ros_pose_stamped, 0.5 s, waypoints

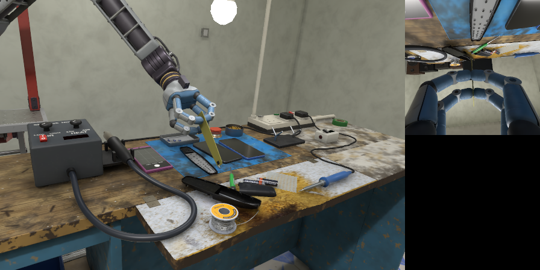R 876 510 113, 86 7 -50, -4 100 7, 0, tips 18 -9 130, 18 4 130, -18 8 131, -18 -6 131. Camera 1404 160 315, -79 53 -33, 53 84 7
pose: {position: {x: 0.8757, y: 0.5102, z: 0.1134}, orientation: {x: 0.002, y: 0.866, z: 0.040, w: 0.498}}
gripper: {position: 0.0000}
thumb: {thumb_x: 0.0184, thumb_y: -0.0088, thumb_z: 0.1305}
index: {index_x: 0.0184, index_y: 0.0042, index_z: 0.1303}
middle: {middle_x: -0.0184, middle_y: 0.0076, middle_z: 0.1309}
ring: {ring_x: -0.0184, ring_y: -0.0062, ring_z: 0.1308}

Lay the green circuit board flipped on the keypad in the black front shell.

pose: {position: {x: 0.8383, y: 0.5127, z: 0.1070}, orientation: {x: -0.414, y: 0.759, z: -0.175, w: 0.471}}
thumb: {thumb_x: 0.0184, thumb_y: -0.0068, thumb_z: 0.1296}
index: {index_x: 0.0184, index_y: 0.0017, index_z: 0.1284}
middle: {middle_x: -0.0184, middle_y: 0.0036, middle_z: 0.1288}
ring: {ring_x: -0.0184, ring_y: -0.0024, ring_z: 0.1292}
